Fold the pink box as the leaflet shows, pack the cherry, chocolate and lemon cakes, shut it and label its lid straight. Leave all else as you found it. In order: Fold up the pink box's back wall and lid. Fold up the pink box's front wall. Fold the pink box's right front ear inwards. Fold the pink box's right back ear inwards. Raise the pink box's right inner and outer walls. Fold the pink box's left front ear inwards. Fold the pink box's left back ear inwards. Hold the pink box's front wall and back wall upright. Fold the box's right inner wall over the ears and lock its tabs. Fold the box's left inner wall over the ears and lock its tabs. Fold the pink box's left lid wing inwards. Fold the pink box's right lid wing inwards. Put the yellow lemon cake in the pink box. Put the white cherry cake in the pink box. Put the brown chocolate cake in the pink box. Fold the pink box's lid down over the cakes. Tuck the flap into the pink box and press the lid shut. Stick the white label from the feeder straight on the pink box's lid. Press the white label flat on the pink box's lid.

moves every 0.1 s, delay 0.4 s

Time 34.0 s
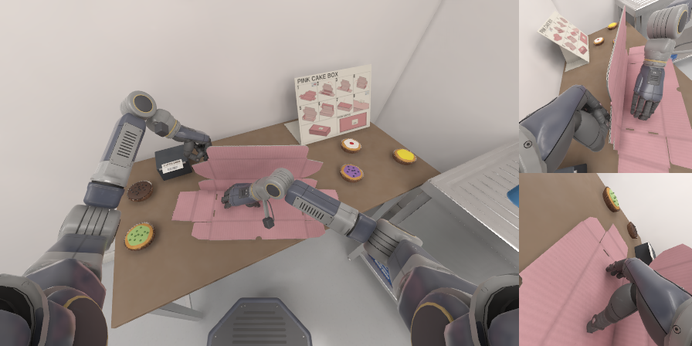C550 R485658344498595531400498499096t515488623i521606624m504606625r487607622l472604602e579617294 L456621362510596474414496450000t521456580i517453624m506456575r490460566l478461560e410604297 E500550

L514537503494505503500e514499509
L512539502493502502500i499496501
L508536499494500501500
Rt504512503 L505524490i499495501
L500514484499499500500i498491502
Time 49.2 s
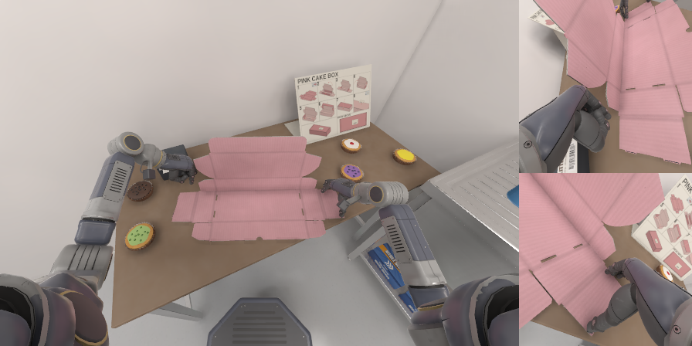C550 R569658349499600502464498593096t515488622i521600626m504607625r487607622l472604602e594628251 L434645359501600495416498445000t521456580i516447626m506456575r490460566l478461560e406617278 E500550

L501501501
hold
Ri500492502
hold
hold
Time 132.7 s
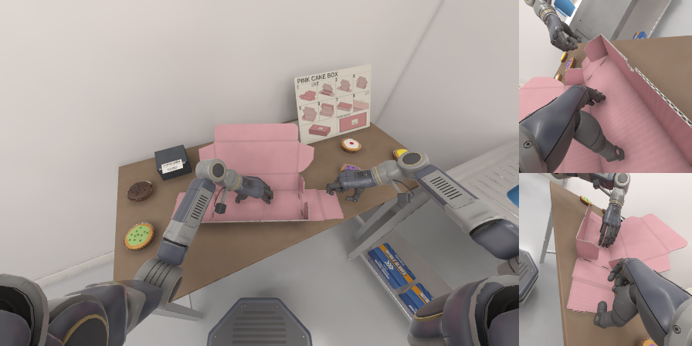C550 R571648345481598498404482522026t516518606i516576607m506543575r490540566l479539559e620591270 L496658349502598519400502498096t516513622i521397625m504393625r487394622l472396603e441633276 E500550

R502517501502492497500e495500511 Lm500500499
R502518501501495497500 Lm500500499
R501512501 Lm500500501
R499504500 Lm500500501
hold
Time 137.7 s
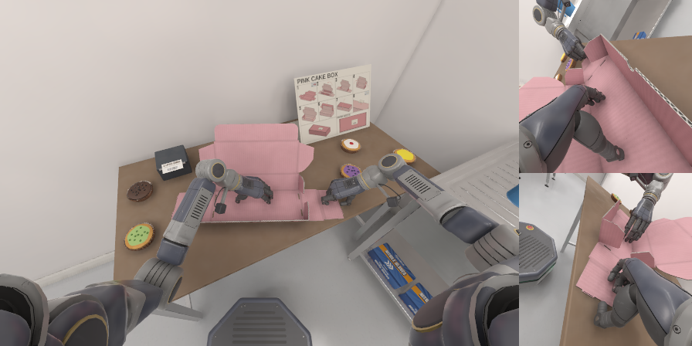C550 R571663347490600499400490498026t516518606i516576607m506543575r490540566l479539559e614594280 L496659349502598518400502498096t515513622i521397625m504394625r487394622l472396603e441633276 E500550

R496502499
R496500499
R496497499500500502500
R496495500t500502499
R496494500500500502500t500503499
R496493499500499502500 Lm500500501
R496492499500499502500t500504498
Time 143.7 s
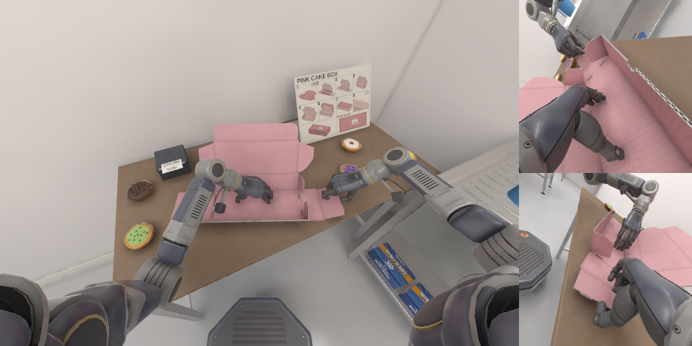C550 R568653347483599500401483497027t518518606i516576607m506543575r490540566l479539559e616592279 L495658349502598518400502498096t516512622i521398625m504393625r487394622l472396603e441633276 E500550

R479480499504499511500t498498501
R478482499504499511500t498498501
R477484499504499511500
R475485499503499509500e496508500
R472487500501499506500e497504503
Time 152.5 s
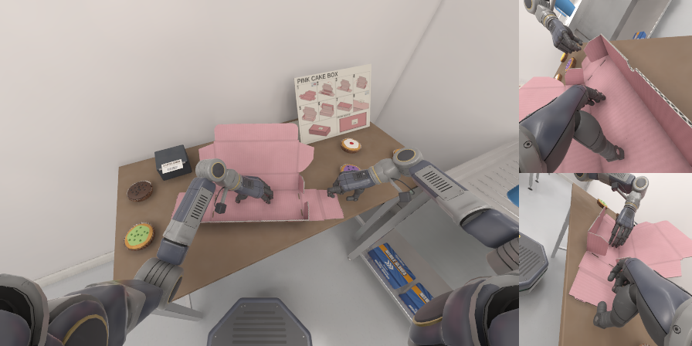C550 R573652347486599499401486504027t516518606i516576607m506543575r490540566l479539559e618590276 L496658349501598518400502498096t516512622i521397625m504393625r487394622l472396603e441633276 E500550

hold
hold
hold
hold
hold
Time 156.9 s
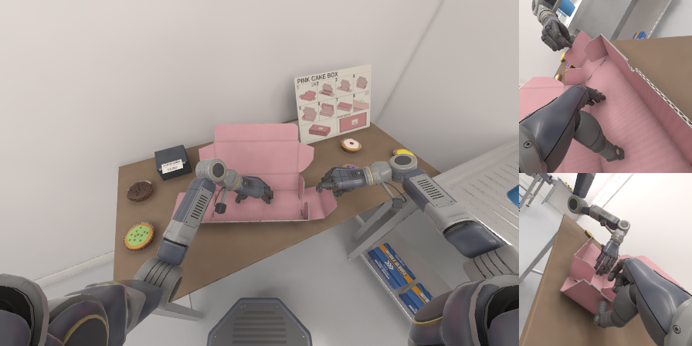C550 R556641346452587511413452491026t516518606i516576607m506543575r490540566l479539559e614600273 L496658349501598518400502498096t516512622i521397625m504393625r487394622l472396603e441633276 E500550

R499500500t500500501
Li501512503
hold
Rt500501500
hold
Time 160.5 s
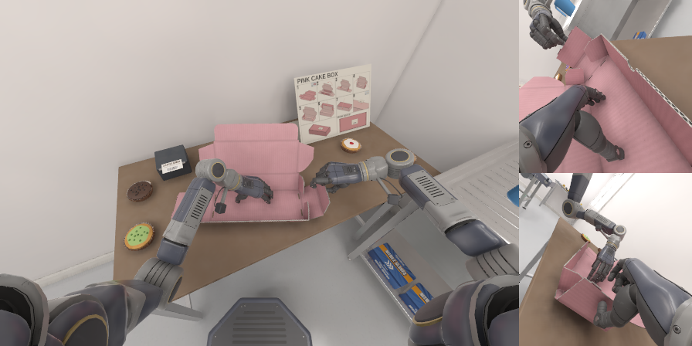C550 R549635346450586511413451491027t516518606i516576607m506543575r490540566l479539559e614600273 L496658349502598518400502498096t516512622i521397625m504393625r487394622l472396603e441633276 E500550

R472498500e495502508
R472501499e494503508
R473506499e493506508
R474510499e492507508
R478516500e490509506
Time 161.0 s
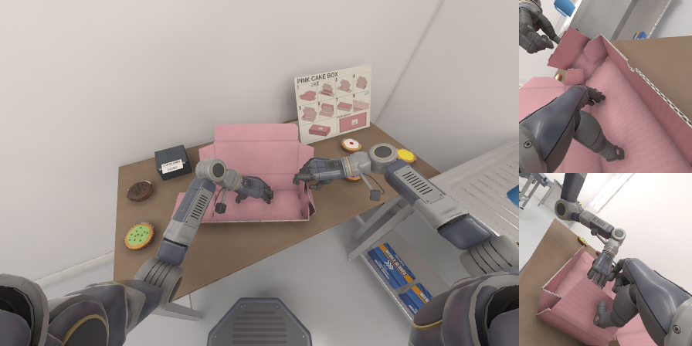C550 R534631346450586510413451491026t516518606i516576607m506543575r490540566l479539559e613599277 L496658349502598518400502498096t516512622i521397625m504393625r487394622l472396603e441633276 E500550

R482520500e490511504
R488525500t500500501e491512502
R492526500t500499501e491512500
R497520500
R502511501t501494501
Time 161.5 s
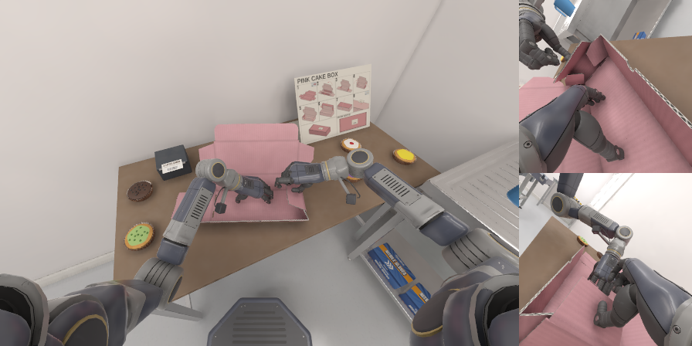C550 R521636345450586510413451491026t516519606i516576607m506543575r490540566l479539559e609602281 L496658349501598518400502499096t515512622i521397625m504393625r487394622l472396603e441633276 E500550

R510494502t502492501
R519478503t503490501 Li502512502
R529474502t502492501e513489491 Li502512502
R537479501t501495500e514488489
R542489501e512492487 Li501513503
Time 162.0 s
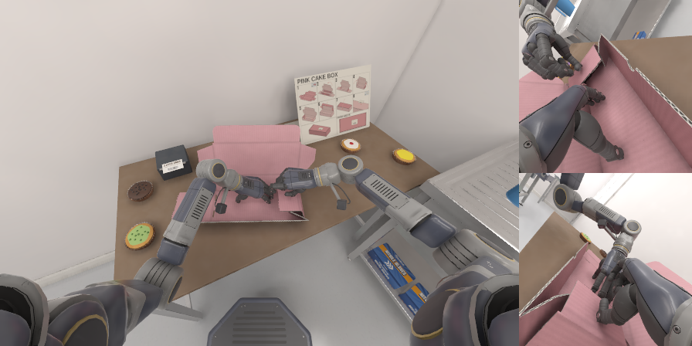C550 R518641345452587511413452491021t515524606i516576607m506543575r490540566l479539559e607605282 L496658349501598519400502498096t515512622i520397625m504393625r487394622l472396603e442633277 E500550

R543498501t500499499e509495487
R540503500496506499500t500501499e509496484
R535504500492512498500t499503499e510496481 Li501512503
R531505500491514497500t499503499e510495481
R529505500491515497500e509494482
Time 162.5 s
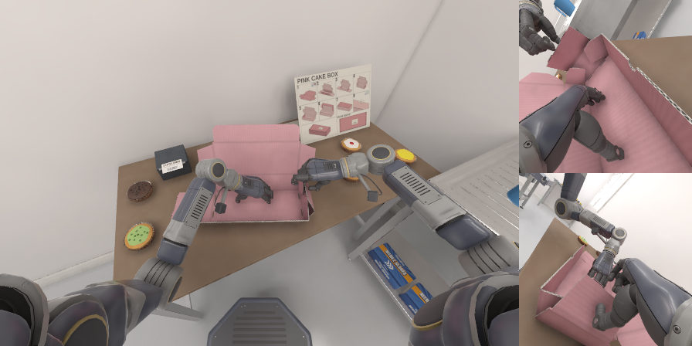C550 R537632346450586511413451491031t517514607i516576607m506543575r490540566l479539559e613599277 L496658349501598518400502498096t516512622i521397624m504393625r487394622l472396603e441633277 E500550

R528505500491516497500e509493482
R528505500490516496500t500501500
R529505500490516496500
R526505500491514497500
R516503500495509498500
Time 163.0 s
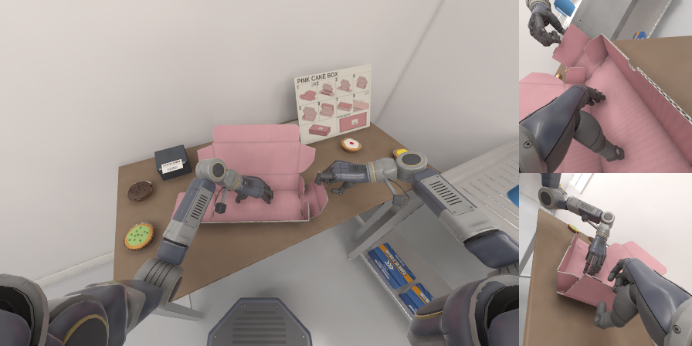C550 R556634346456589509413455519027t516517606i516576607m506543575r490540566l479539559e618597267 L496658349501598518400502498096t516512622i521397625m504393625r487394622l472396603e441633276 E500550

hold
hold
hold
hold
hold
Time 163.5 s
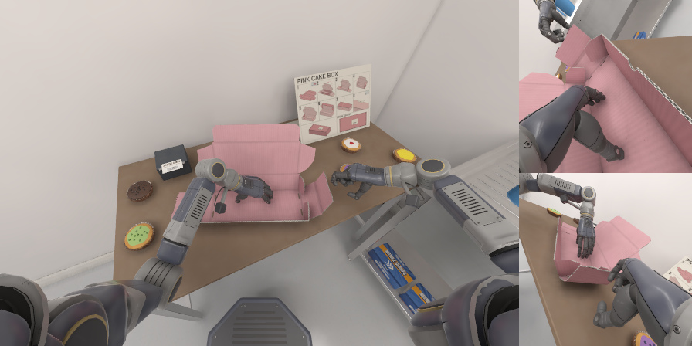C550 R569637346462592506418464545026t516518606i516576607m506543575r490540566l479539559e622593259 L496658349501598518400502498096t516512622i521397625m504393625r487394622l472396603e441633277 E500550

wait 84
Rt500498503i500503505m500500503
Rt501492512i501512514m499503519
Rt501482517i502522517m498525542
Rt499474513i504522511m500549545 Li500511502
Rt500479505i506514504m501558530
Rt498487499i505505500m502536509
Ri504504499m501520500
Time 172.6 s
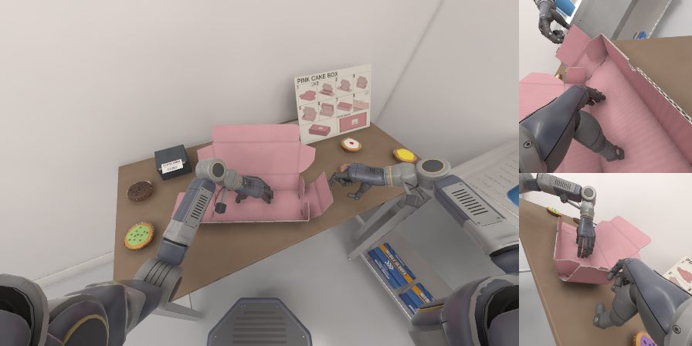C550 R569637346463593506418464545036t517513614i516584618m506544586r490540566l479539559e622593259 L496658349501598518400502498096t516512622i521397625m504393625r487394622l472396603e441633276 E500550

Li501512503
Rm500505500
hold
hold
hold
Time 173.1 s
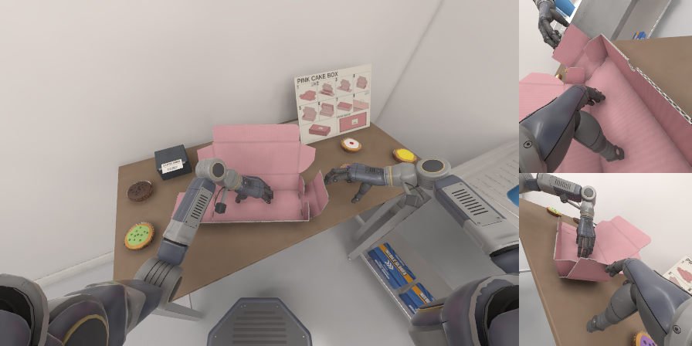C550 R569637346463593506418464545096t515488623i523604625m506603625r490540566l479539559e622593259 L496658349501598518400502499096t515512622i521397625m504393625r487394622l472396603e441633277 E500550

R500497499500499499500 L499512498
R502481494503496494500e507483496 L499508498
R502465488507493489500e512470492 L499502497
R494463486508491487500 L498497497t503496501
R483470488508490487500 L498490497t501498501i501510502
R466483492508490488500e503481511 L495477494501500501500t498502501
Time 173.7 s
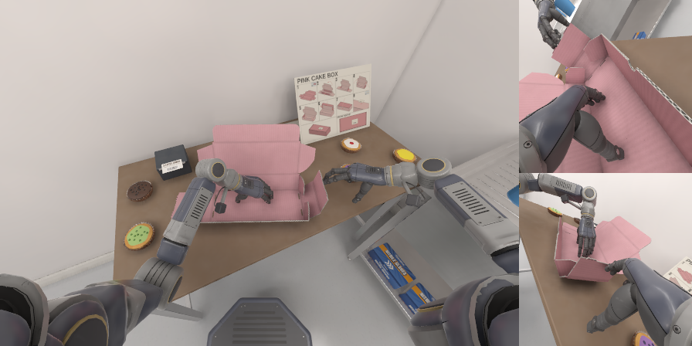C550 R569635345464593506417465543096t515488623i524606624m506606625r490540566l479539559e622593259 L496658349501598518400502499096t516512622i521397625m504393625r487394622l472396603e441633276 E500550

R451495496508489490500e499485524 L492465490502500500500i500492498
R446502498507489491500e496487532 L483462485504499500500t497503499i499487497
R445504498507490491500e492487538 L475464481505499500500t498502499i499487497
R445504498507490491500e488485543 L470467479502498497500
R446507498507490492500e483485546 L467471479499496493500t500501500
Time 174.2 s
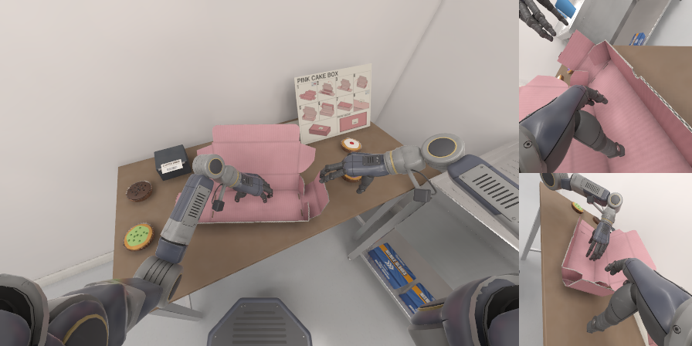C551 R560621340485597517405481523096t515488623i524606624m506606625r490540566l479539559e626579257 L494651346500598518400500498094t517510623i522409627m504393625r487394622l472396603e441632277 E500550

R449514501506492493500e478492546 L469479482495494490500
R454523502505494495500e474500543 L472487486492493488500
R461533504503496498500e475510535 L475491489491493487500
R469541505e475519528 L478493490491493487500
R473543505e477522522 L479494490491493488500
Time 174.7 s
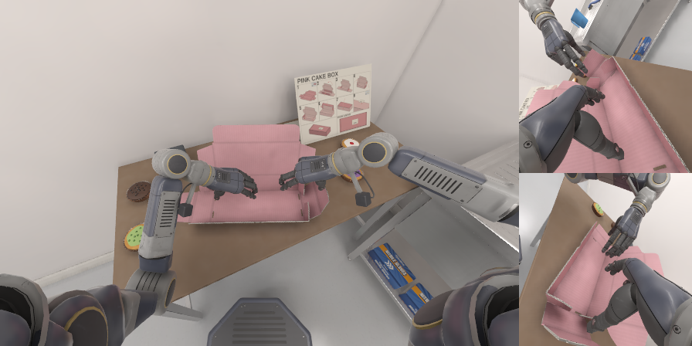C551 R531625340497596527400497502096t515488623i524606624m506606625r490540566l479539559e621570279 L480633336506597522401508493096t515512623i521394624m504393625r487394622l472396603e438634272 E500550

R477541504 L479494490490493488500
R485534502 L479495490490494487500
R492527501 L481496491492494488500
R497521500 L489497494495496493500
R500518499e495509501
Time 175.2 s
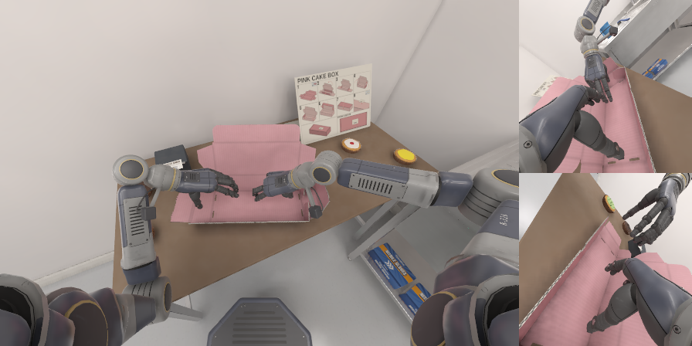C551 R512645342499595530400500497096t515488623i524606624m506606625r490540566l479539559e608576298 L468628330528596508407529477096t515512623i521394624m504393625r487394622l472396603e437635266 E500550

R500517499 L500500499
R501516499
R501514499
hold
R502512501499500497500t503501501
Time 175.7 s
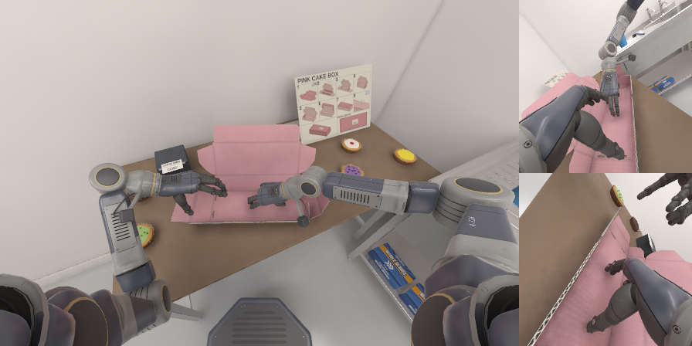C551 R508658343499595531400500497096t515488623i524606624m506606625r490540566l479539559e602585300 L462626327541591501414539467096t515512623i521394624m504393625r487394622l472396603e437636264 E500550

Ri504499500
Rt504502501
Ri505499501
Rt504502501i505498501
Rt505502501
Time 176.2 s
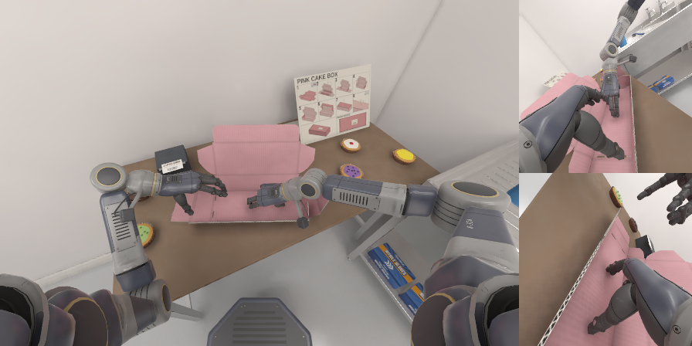C550 R507659344496595531400497497096t513487622i521606624m506606625r490540566l479539559e602587301 L462626328541591501414539467096t515512623i521394624m504393625r487394622l472396603e437636265 E500550

Rt505503501i505497501
Ri505496501
Ri505495501 Li499500500m500513501r500506501l501500500
R502513499i505493502 Li497500500m500543489r500534498l502517506
Rt505504501i504492502 Li495500500m502559464r502562473l505549500
Ri504490503 Lm502545455r503555452l507563474
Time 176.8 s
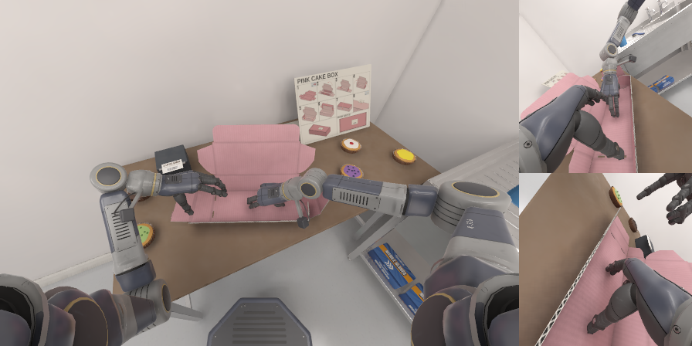C550 R507659344496595531400497497096t514487623i523606624m506606625r490540566l479539559e602587300 L462626328541591501414539467096t515512623i521394624m504393625r487394622l472396603e437636265 E500550

Ri504489503 Lm502521465r503531452l505544455
Rt505506502i504487504 Lm501505484l502516461
Ri503486504 Lm500502493l500500480
Rt505507501 Lm500500495r500500494l501500493
Rt505506501 Lr500499495l501500496
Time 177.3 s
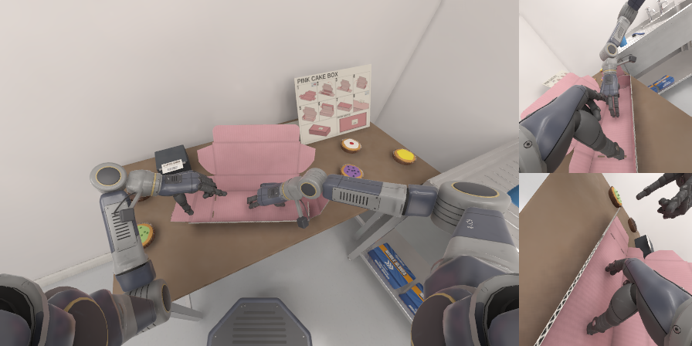C550 R507658344496595531400497497096t514486622i523606624m506606625r490540566l479539559e602587300 L462626328541591501414539467074t515512623i516395624m505452594r489454598l476445602e437636265 E500550

hold
Rt508505501
Ri504486503
Rt507505501
Rt505505501
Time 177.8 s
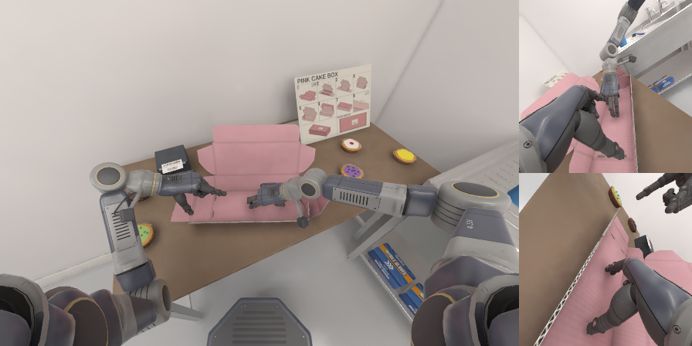C550 R507658344496595531400497497096t515486622i523605625m506606625r490540566l479539559e602587300 L462626328541591501414539467071t515512623i516396624m506456575r490460567l479461561e437636265 E500550

Rt504506501
hold
Rt503505501
hold
hold
Ri503486503
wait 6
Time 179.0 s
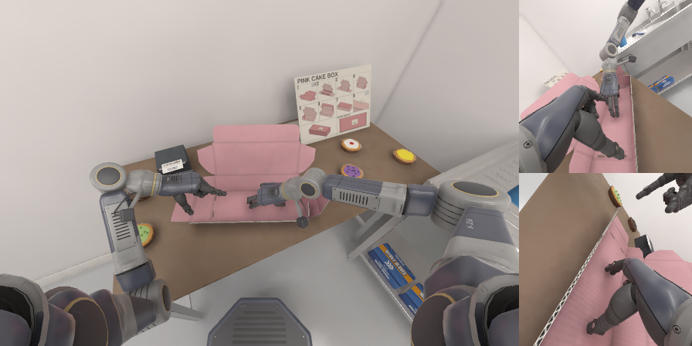C550 R507658344496595531400497498096t515486622i524605624m506606625r490540566l479539559e602587301 L462626328541591501414539467071t515512623i516396624m506456574r490460566l479461560e437636265 E500550

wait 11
L500519493
L499537486
L499542487
L500541494
L500541498
L500537499
L499522500
L499507501
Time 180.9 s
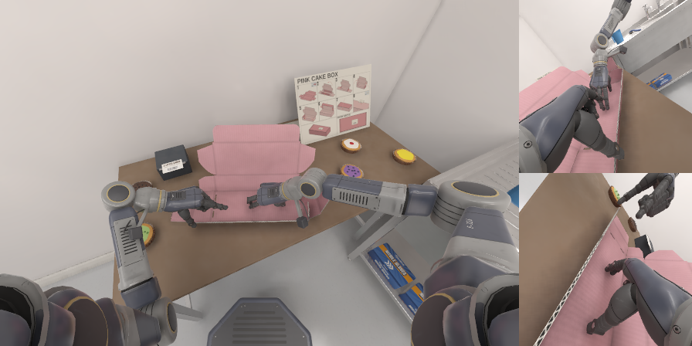C550 R507658344496595531400497498096t515486622i524605624m506606625r490540566l479539559e602587301 L462641323541591501414539467071t515512623i516396624m506456574r490460566l479461560e442638256 E500550

hold
hold
hold
Lt498502499
L500501500
